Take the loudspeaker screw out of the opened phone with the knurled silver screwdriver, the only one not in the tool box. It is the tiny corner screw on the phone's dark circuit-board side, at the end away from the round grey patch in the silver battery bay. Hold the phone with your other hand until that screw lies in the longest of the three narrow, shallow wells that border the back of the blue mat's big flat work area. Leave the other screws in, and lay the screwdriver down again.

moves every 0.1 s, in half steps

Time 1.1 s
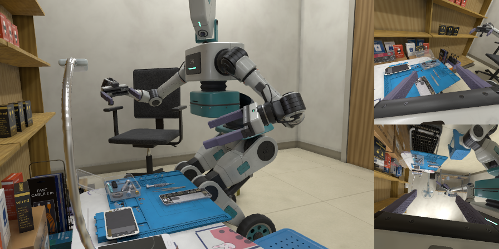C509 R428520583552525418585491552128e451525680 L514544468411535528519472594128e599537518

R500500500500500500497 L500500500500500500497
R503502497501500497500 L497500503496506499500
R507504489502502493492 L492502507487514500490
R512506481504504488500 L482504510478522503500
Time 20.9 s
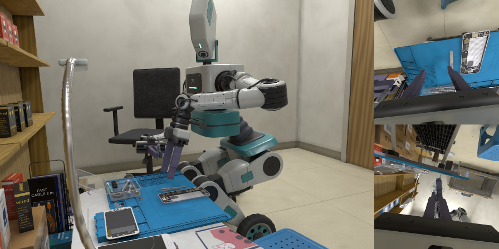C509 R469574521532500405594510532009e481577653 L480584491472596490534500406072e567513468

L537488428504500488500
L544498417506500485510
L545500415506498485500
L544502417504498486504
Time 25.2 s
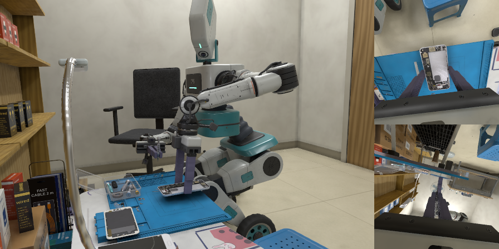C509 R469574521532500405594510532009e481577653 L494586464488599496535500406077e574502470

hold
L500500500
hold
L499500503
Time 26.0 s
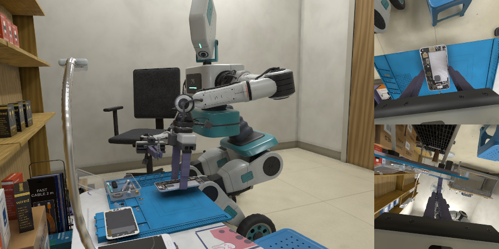C509 R469574521532500405594510532009e480577653 L489586473488599495535500406077e572506469

L469500564
L469500564
L470500565
L469500564
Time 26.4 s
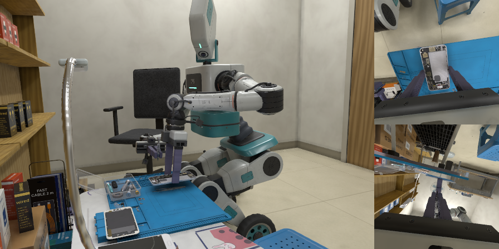C509 R469574521532500405594510532009e480577653 L482586487488599495535500406077e563517468

L476508553
L481518538
L490524520
L498526507
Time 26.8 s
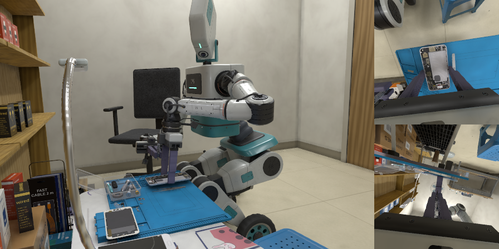C509 R469574521532500405594510532009e480577653 L479590494489599496535500406077e557526469

L501522502
L500516500
hold
L500504500
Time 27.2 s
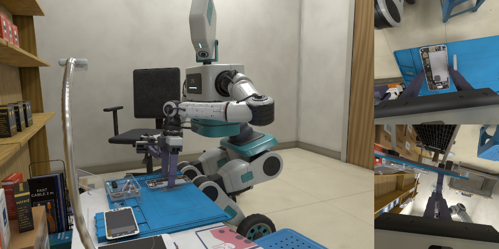C509 R469574521532500405594510532009e480577653 L479593494488599496535500406077e557526469

hold
hold
L500502500500500500510
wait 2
L500498500
L500484500
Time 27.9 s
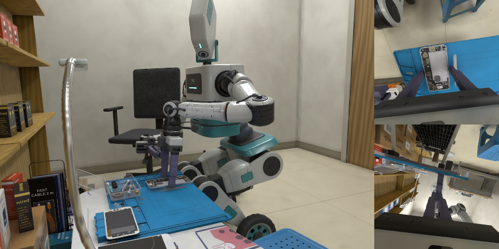C509 R469574521532500405594510532009e481577653 L479593494488599496535500406087e557526469

L501464502500500500489
L505452513499502503500
L506444530499502509468e505478496
L511438549496502514500e507474496
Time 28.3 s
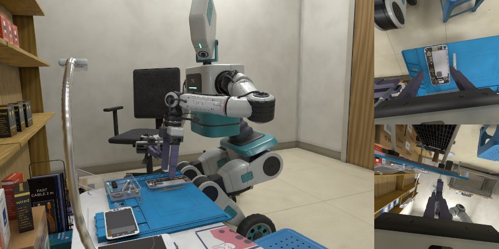C509 R469574521532500405594510532009e481577653 L480583497485599495534500406074e557523468

L511434564493502517460
L509438571495502516500
L505454558498502511500
L502478529
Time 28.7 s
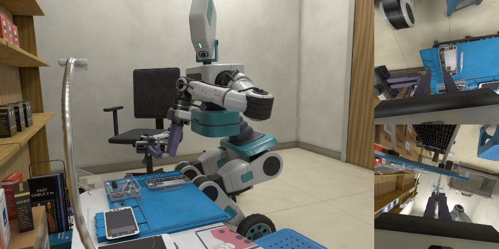C509 R469574521532500405594510532009e481577653 L482570511474596491532500405034e554522468

L499496509
L498502501500500500500
hold
hold
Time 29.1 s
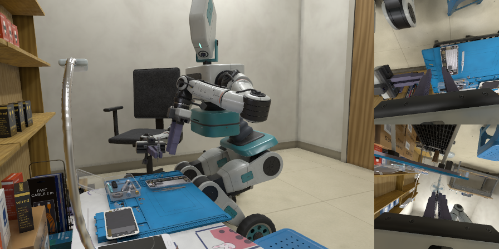C509 R469574521532500405594510532009e481577653 L482569512473596491532500405034e553523468

L500500500
Re487496506
Re476490510
R501498497e472488510 L500500500500500500492
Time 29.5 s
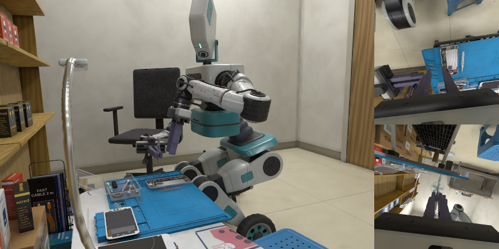C509 R469574521532500405594510532009e478576654 L482569512473596491532500405034e553523468

R504500482e475488494
R509500463e486490473
R511500452
R512502449
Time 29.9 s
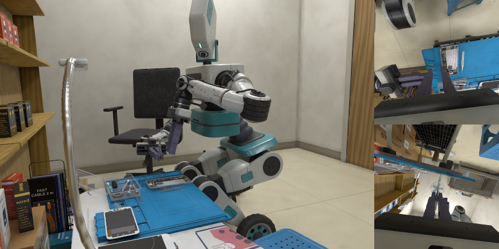C509 R471574513532500405594510532009e475574649 L482569512473596491532500405026e553523468

R511500452 L490502497
R508500461 L481502494
R504502480 L476500491
R502500493 L476500491501502502500
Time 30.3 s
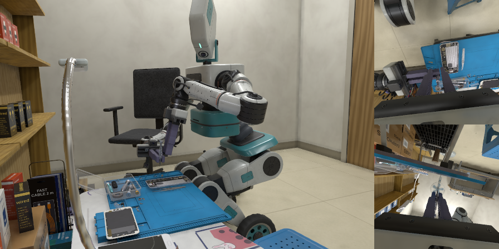C509 R473574506532500405594510532009e476573641 L478570511473596491532500405026e550525468

L478502493
L481502494
L488500496
hold
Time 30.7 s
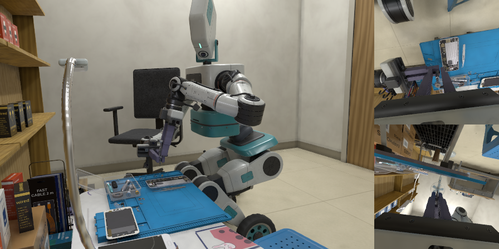C509 R473574506532500405594510532009e475573641 L474570509473596492531501405026e548526469

hold
L496502499
L493502498
L496502499
L498502501
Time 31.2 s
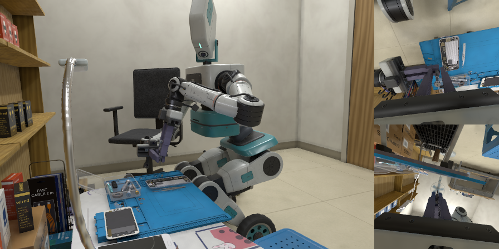C509 R473574506532500405594510532009e475573641 L474570509472596492531501405026e548527469

L500502500
hold
hold
L500500500500500500474
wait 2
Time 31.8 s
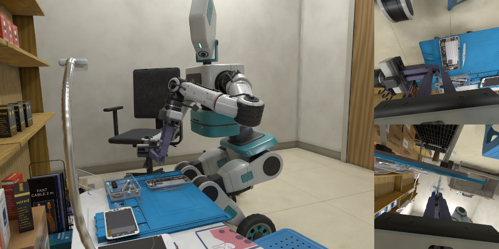C509 R473574506532500405594510532009e475573641 L473570509472596492531501405026e548527469

hold
hold
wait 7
L500500500500500500510
L500500500500500500509
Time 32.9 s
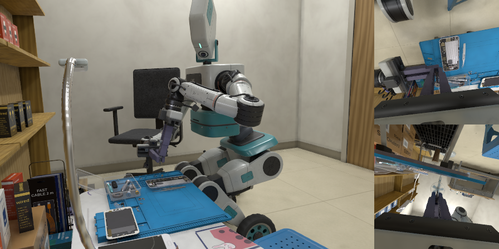C509 R473574506532500405594510532009e475573641 L474570509472596492531501405013e548527469

hold
hold
hold
hold
L503502501
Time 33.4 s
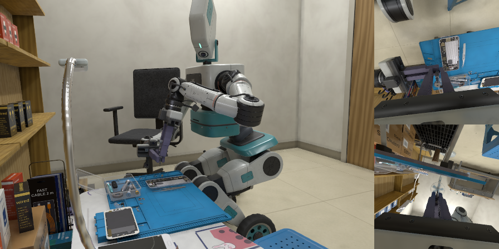C509 R473574506532500405594510532009e475573641 L474570509472596492531501405022e548527469

L505504502
L505502502
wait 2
L500500500500500500478
hold
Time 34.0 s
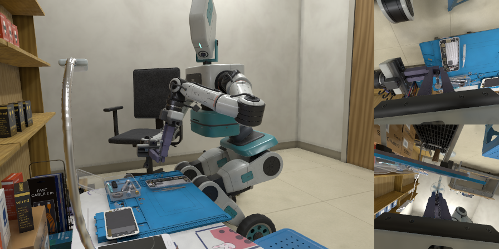C509 R473574506532500405594510532009e475573641 L474571510472596492531501405022e549527469

hold
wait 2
L500500500
hold
hold
